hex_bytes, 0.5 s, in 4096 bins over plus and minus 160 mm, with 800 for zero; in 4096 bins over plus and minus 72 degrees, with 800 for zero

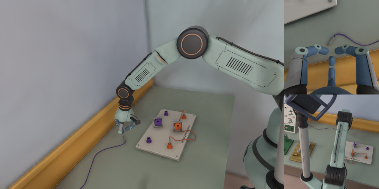R -158 601 748, -20 98 7, -94 -17 -31, 19, tips 0 -17 132, 15 9 133, -16 9 133. Base. Camera 1460, -5 47 88, 100 10 0

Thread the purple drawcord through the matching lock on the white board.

82980487D83381E813DD7800800800800800800800800800800800800
